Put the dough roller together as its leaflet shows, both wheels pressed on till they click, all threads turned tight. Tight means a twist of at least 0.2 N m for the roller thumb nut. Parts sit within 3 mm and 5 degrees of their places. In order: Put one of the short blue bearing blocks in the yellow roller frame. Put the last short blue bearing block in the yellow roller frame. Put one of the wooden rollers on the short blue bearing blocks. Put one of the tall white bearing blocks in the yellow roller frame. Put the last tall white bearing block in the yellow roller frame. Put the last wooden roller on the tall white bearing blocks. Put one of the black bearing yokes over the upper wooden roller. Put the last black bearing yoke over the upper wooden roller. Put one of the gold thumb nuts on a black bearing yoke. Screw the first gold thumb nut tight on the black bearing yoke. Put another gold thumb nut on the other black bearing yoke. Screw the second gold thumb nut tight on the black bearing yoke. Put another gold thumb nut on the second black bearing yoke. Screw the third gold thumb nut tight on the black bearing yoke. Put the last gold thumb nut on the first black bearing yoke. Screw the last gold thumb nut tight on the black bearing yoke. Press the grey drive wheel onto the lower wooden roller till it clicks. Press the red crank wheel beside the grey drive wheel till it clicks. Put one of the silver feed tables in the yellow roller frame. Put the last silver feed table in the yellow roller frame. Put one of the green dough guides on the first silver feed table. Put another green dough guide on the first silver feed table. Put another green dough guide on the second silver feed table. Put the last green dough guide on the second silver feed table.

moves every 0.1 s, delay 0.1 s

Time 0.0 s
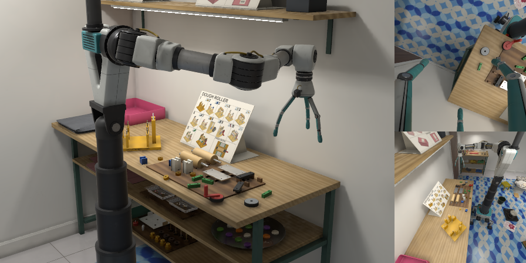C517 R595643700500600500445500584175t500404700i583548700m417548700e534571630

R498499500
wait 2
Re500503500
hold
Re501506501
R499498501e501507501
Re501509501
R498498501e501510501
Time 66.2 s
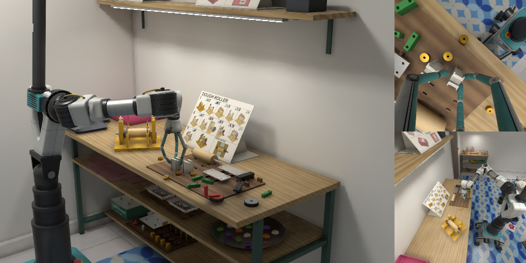C517 R471705792500600500426500567033t500462699i513508699m487508700e466614702

Rt500506500
hold
Rt500506500
Rt500506500
Rt500506500
Rt500505500
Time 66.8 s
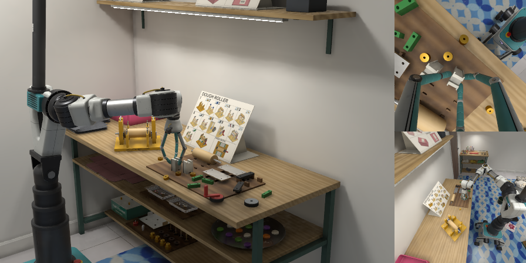C517 R471705792500600500426500567028t500469699i513508699m487508700e466614702

Rt500506500
Rt500506500i500498500
Rt500507500i500497500m499498499
Rt500508499i500495500m499496499
R499500500t500509498i500494499m499495499
Ri499493498m500493499
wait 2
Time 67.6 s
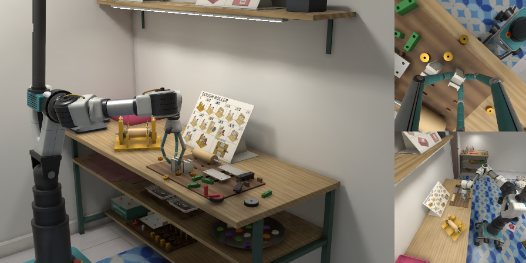C517 R471705792500600500426500567027t500473700i513509700m486509699e466614702

R499494500
R499488500
R499480500
R498477500
R498481500
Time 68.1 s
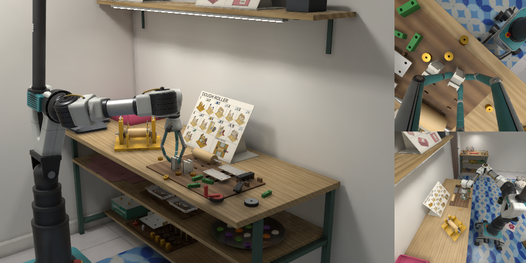C517 R471702792500600500426500567027t500473701i513509699m486508699e466613702

hold
R499494501
hold
hold
hold
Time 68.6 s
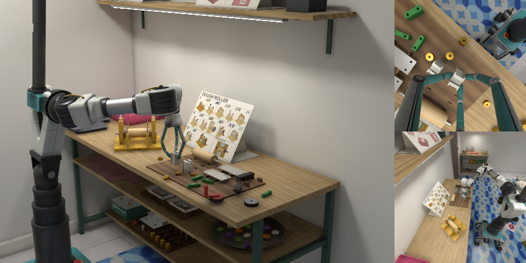C517 R471697792500600500426500567027t500473701i513509699m486508699e465611701

R498493500
R498487500
R498482501
R497480503500499499500
R494477514500497500500
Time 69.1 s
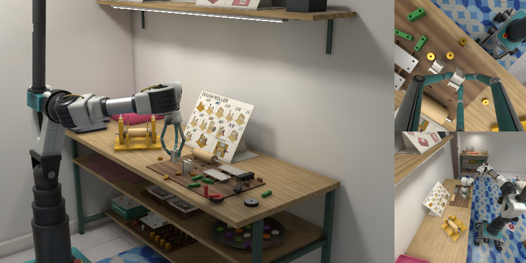C517 R471694792500600500426500567027t500473701i513509699m486508699e465610701

R489473528500494500500e502483525
R483472546500490500500e504480543
R478473560500487499500e504479559
R474474570500484499500e502481567
R472474575500482499500e498481573
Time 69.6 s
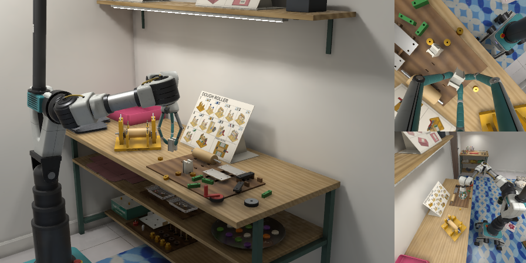C517 R467684806500600500419500559027t500473701i513509699m486508699e466604713

R471474576500481499500
R471474576500480499500
R471475576500479499500
R471475576500478500500e481493573
R471475576501478500500e476492572
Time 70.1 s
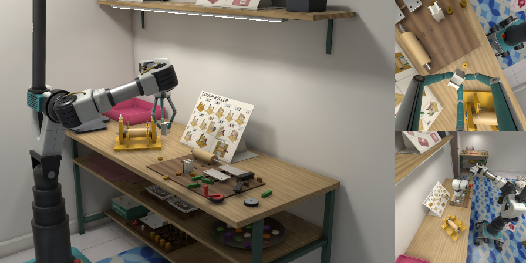C517 R456674836501600499406502535027t500473701i513509699m486508699e464597742

R471474576501478499500
R471474576501479499500
R470475576501480499500
R471476574501482499500e454500573
R472478571501484499500
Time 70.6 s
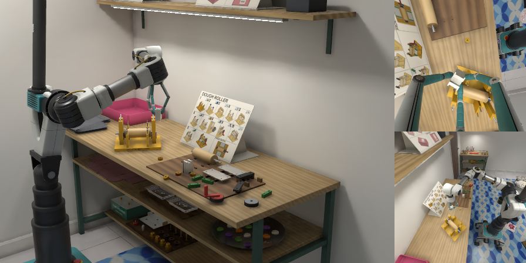C517 R446664866501600500400501507027t500473701i513509699m486508699e452595772

R476483561501487499500
R481492548501490499500
R487506531501493499500
R492518516
R496525507
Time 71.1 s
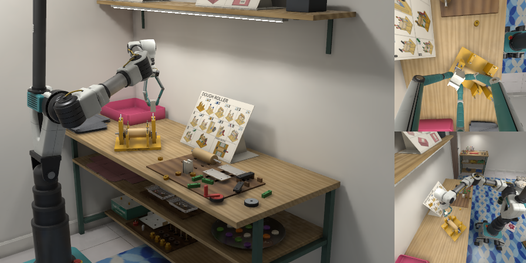C517 R438661887502600500400502491027t500473701i513509699m486508699e434597794

R499525502501499499500e503510502
R499519500e503508501
hold
hold
hold
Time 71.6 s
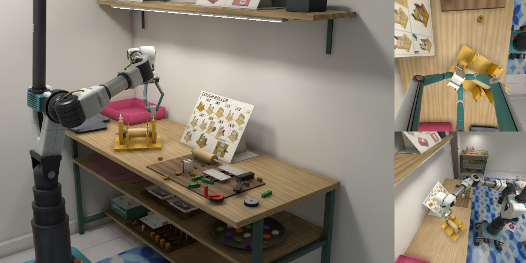C517 R438668888503600501401503490027t500473701i513509699m486508699e435601795

R499502500
hold
R498500500
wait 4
R498500499
hold
hold
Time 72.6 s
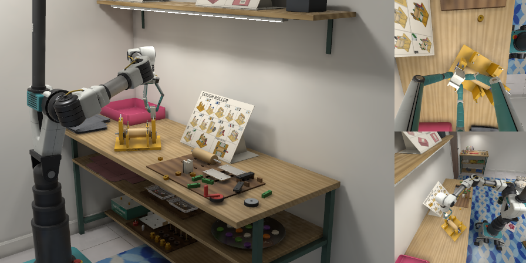C517 R438669888503600501401503490027t500473701i513509699m486508699e435601795

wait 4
R498500500500499500500
R498501499
R498502499
R499502499
R499502500
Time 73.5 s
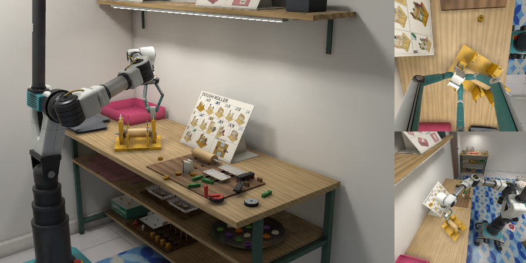C517 R438669888502600501401503489027t500473701i513509699m486508699e436601795

R499502500
R499503500
R498503500
hold
R498501500
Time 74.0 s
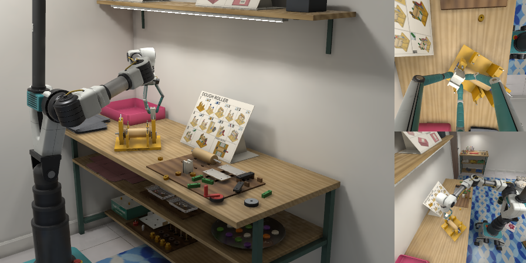C517 R438670888502600501401503489027t500473701i513509699m486508699e436602795

hold
hold
R499507500
R499514500
R499525500
R498533500e504516502
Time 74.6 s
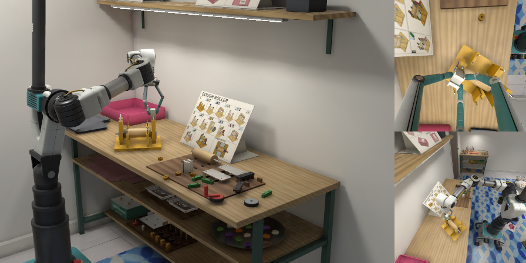C517 R438672888503600501401503489027t500473701i513509699m486508699e436603795

R498539500e504519503
R498539499e504519503
R499531500e503517502
R498522499e502513502
R498513500e500507502
